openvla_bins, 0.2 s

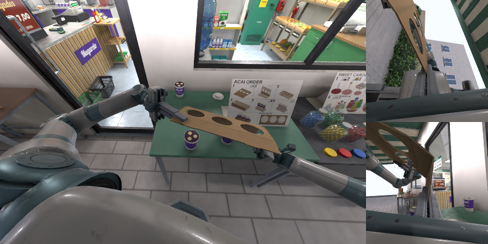R 256 47 570, -86 -52 0, 36 -60 71, 2. L 0 -7 406, 72 45 -53, 11 -83 -55, 2. Base. Head 21 50. Camera 670, 0 -64 -77

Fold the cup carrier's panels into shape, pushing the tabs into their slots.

126 132 122 102 119 135 1 127 137 135 152 135 122 0 128 128 128 128 128
